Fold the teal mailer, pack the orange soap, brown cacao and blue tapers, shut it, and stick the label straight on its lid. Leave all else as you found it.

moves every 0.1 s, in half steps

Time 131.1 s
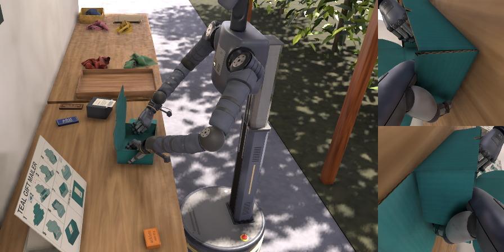C530 R443751653431572493509500400000t514538624i521551624m504552624r487551621l473551609e508688745 L444748591434575497501497400017t515469624i521438626m504437626r487437622l472435609e530673528

L498490505
L499492507
R497534508 L497496508
R497534508
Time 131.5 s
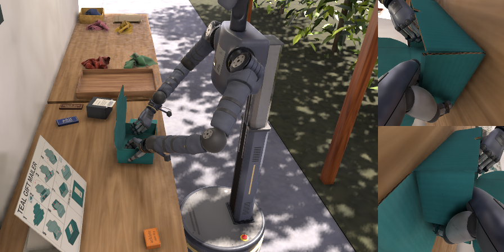C530 R443751653431572493510499400000t514538624i521551624m504552624r487551621l473550609e508687745 L444745592433574500500500400017t515469624i521438626m504437626r487437622l472435609e532674528

hold
hold
L496506500
L495508498
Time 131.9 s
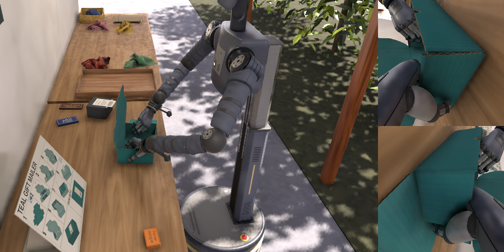C530 R443751653431572493510499400000t514538624i521551624m504552624r487551621l473550609e508687745 L444745593433574500500500400017t515469624i521438626m504437626r487437622l472435609e532674528

L494514496
L494518496499500498500
L496520500
R497534508 L499520503
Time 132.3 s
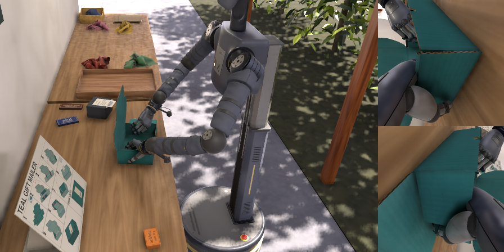C530 R443751653431572493510499400000t514538624i521551624m504552624r487551621l473551609e508687745 L444748592433574500500500400017t515469624i521438626m504437626r487437622l472435609e532675529

L503522503
L506526504
L508530503
L509534500
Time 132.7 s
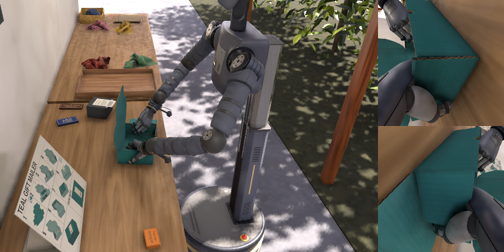C530 R443751653431572493510499400000t514538624i521551624m504552624r487551621l473551609e508687745 L445749593434575500500500400018t515470625i521438626m504437626r487437622l472435609e532676529

L508534499e508510503
Lt501498500
hold
Lt501497500
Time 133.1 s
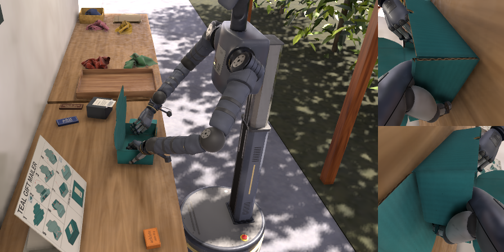C530 R443751653431572493510499400000t514538624i521551624m504552624r487551621l473551609e508688744 L445750593436577499501500400017t515470625i521438626m504437626r487437622l472435609e530675529

L506530499
hold
Lt501497499
Li501500500
L504526500t501501499i501496500m500497500r500497500l500497500
L498512496t501511499i501487499m500489499r500491500l500489500
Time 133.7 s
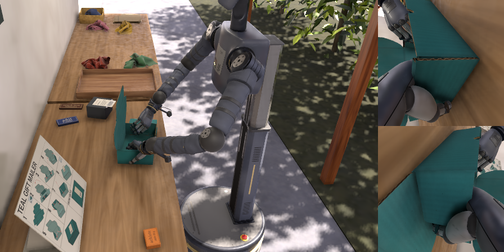C530 R443751653431572493510499400000t514538624i521551624m504552624r487551621l473551609e508688745 L445750593436577499501500400018t515470624i521437625m504437626r487436622l472434609e530675529

L493494494t501513499i501484499r500491500
L493466494t500510500i500490500m500492500r500492500l500492500
L500440496501502506500t499503500i499499500l500497500
L512424503499498498500t499500501i499502501e514462467
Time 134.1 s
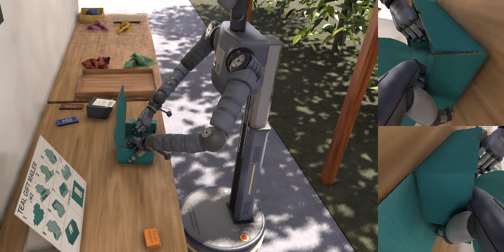C530 R443751653431572493510499400000t514538624i521551624m504552624r487551621l473550609e508688745 L445742592434575499500499400042t515482624i521423625m504426625r487426622l472423609e531671525

L518420505496492491500
L515438509493480490500i500501500e524498489
L509464509491466491500e522530510
L505484511490456492500e514548527
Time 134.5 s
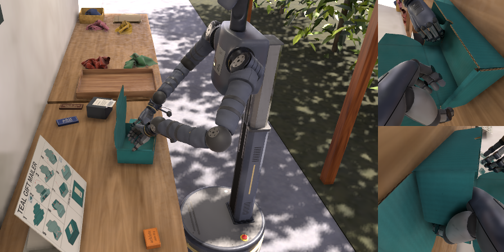C530 R443751653431572493510499400000t514538624i521551624m504552624r487551621l473550609e508687745 L450729593440579490511495401041t515481625i521426625m504425625r487425622l472423609e536670523

L501494513488450492500e504558542
L500502515486444493500e492564556
L498506516486440493500
L498508516485438491500
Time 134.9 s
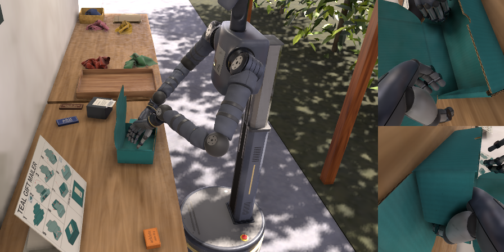C530 R443751653431572492510499400000t514538624i521551624m504552624r487551621l473550609e508687745 L452727594457580458552484416040t515481625i521426625m504425625r487425622l472423609e535683534

L498508516485440491500
L498508516485442491500
L500510515485442491500
L500510515485444491500
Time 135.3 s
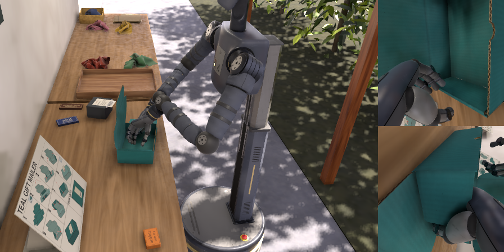C530 R443751653431572492510499400000t514538624i521551624m504552624r487551621l473550609e508687745 L454727596486576437582473449040t515481625i521426625m504425625r487425622l472423609e527693552

L498508514488450492500
L496508511490462493500
L496506506493480494500
L495506502497494497500
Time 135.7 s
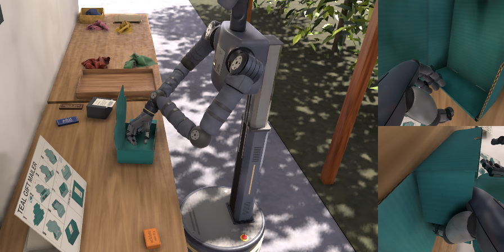C530 R443751653431572492510499400000t514538624i521551624m504552624r487551621l473550609e508687745 L455727598508572431591467476040t515481625i521426625m504425625r487425622l472423609e522695564

hold
L496506500
hold
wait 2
L495506498
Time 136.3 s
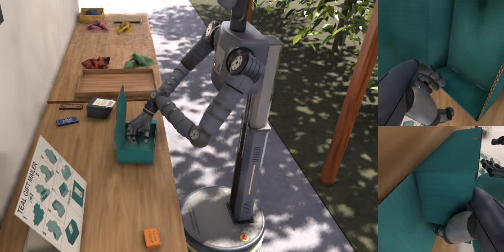C530 R443751653431572492510499400000t514538624i521551624m504552624r487551621l473550609e508687745 L455727598508571430591467477040t515481625i521426625m504425625r487425622l472423609e521695564

hold
hold
L495504494504510498500t500501500i500499500m500499500r500499500l500499500
L494502487509520496500t500510500i500490500m500490500r500490500l500490500
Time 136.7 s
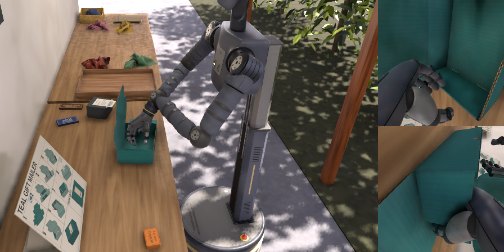C530 R443751653431572492510499400000t514538624i521551624m504552624r487551621l473550609e508687745 L455727598507572431590466474041t515481625i521425625m504425625r487425622l472423609e522695563

L495502485512526492500t500518500i500482500m500483500r500486500l500485499
L494500481512528492500t500524500i500476501m500480501r500480501l500482496
L493500479512530492500t501519499i500481500m500479500r500477499l501487495
L491500480514532492500t500514498m500485500l500491496
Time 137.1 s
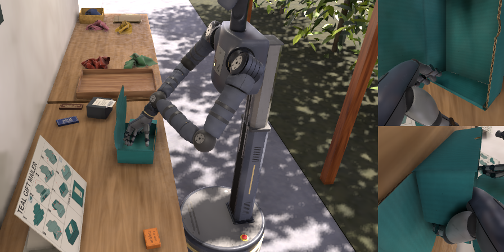C530 R443751653431572492510499400000t514538624i521551624m504552624r487551621l473550609e508687745 L454727593495578438579465450094t515507624i521398625m504399626r487398622l473401605e525692553

L491500480514532492500i500495498m500492499l499493496e512476449
L493500479514530492500
L493500479514530492500
L493500479512532492500i500499500
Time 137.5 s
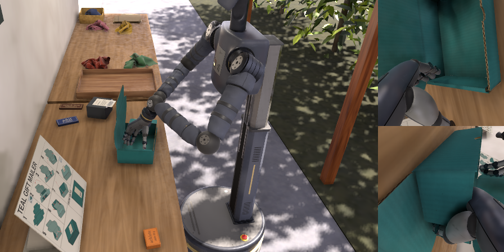C530 R443751653431572492510499400000t514538624i521551624m504552624r487551621l473550609e508687745 L453726589486585448562467429096t515512623i521394624m504394625r487393621l473399604e528687543

L492500477512532492500
L492500477514532492500
L490500478514530492500
L490502478514530492500
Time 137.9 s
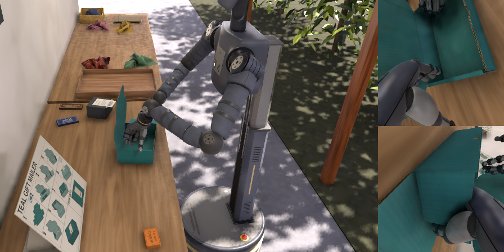C530 R443751653431572492510499400000t514538624i521551624m504552624r487551621l473550609e508687745 L452725585480590461541472413096t515512623i521394624m504394625r487393621l473399604e530682536

L490500478514532492500
L492500477514532492500
L491500480514530492500
L490502478512530492500
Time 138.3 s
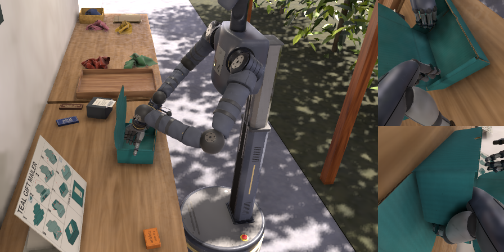C530 R443751653431572492510499400000t514538624i521551624m504552624r487551621l473550609e508687745 L451724581477594474521478405096t515512623i521394624m504394625r487393621l473399604e531678531

L492504482512528492500
L492510486510522493500
L491518491505514498500
L494526496502506499500
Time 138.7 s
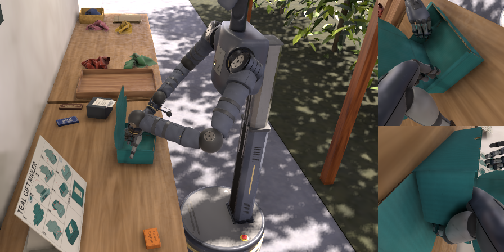C530 R443751653431572492510499400000t514538624i521551624m504552624r487551621l473550609e508687745 L450726579477596485503485401096t515512623i521394624m504394625r487393621l473399604e529676531

L497528499
L496526500
L496522500
L496520500
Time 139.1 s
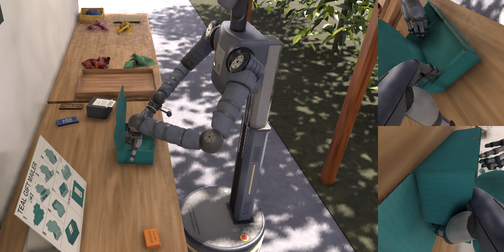C530 R443751653431572493510499400000t514538624i521551624m504552624r487551621l473551609e508687745 L450730578477596485503485401096t515512623i521394624m504394625r487393621l473399604e530678532

L496518500
L496520500499500498500
L496520500
L497520497i501502501
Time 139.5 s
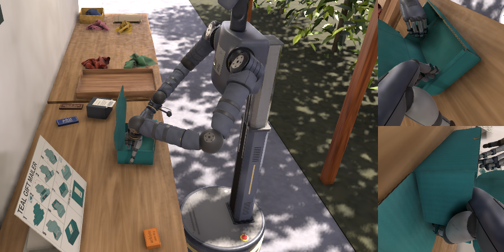C530 R443751653431572493510499400000t514538624i521551624m504552624r487551621l473551609e508687745 L450732579477596486503486401096t515512623i521392623m504393625r487393621l473399604e530679533

L496518495i501503501
L498516495i501504501
Li501505502
Lm500503501
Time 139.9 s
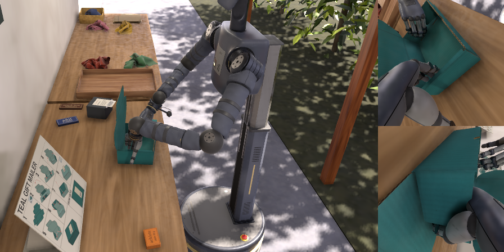C530 R443751653431572493510499400000t514538624i521551624m504552624r487551621l473551609e508688745 L450733579477596486503486401096t515512623i521391623m504391625r487393621l473399604e530679533

Li500506502
Li500507502m500504501
Li500507502
Lm501504501
Li501507503m501504501
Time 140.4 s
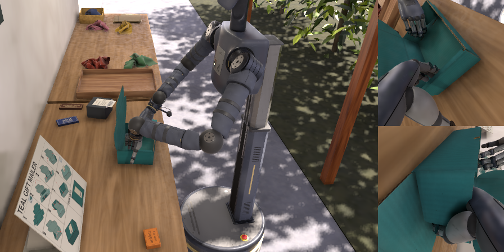C530 R443751653431572493510499400000t514538624i521551624m504552624r487551621l473551609e508688745 L450733579477596486503486401096t515513623i521392623m504392625r487393621l473399604e530679533

Lm501505501
Li501508503
hold
L496500491
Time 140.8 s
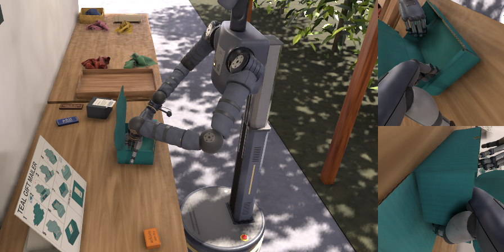C530 R443751653431572493510499400000t514538624i521551624m504552624r487551621l473551609e508688745 L450733580477596486503486401096t515513623i521393624m504393625r487393621l473399604e530679533

L496488491i500508502
L496480491
L495476489m500505500
L493482485i499509503
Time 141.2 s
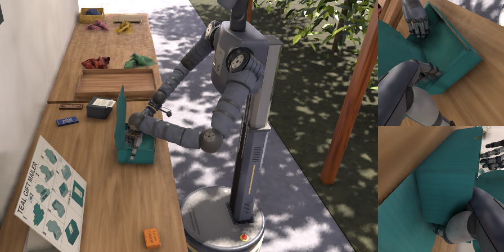C530 R443751653431572492510499401000t514538624i521551624m504552624r487551621l473551609e508688745 L450728578477596484503485401096t515513623i521399625m505397626r487393621l473399604e530678532

L494496487i499507502m499501500
L496508495i500496499m499497500
L496514500i500493498m500496500
L496518500
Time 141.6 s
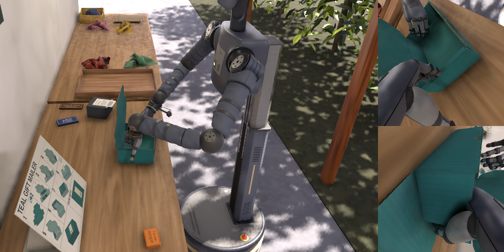C530 R443751653431572492510499401000t514538624i521551624m504552624r487551621l473551609e508687745 L450729577478596484503485401096t515512623i521396625m504394626r487393621l472399604e530677531

L496520500
L496518500
L496518502
L496520502
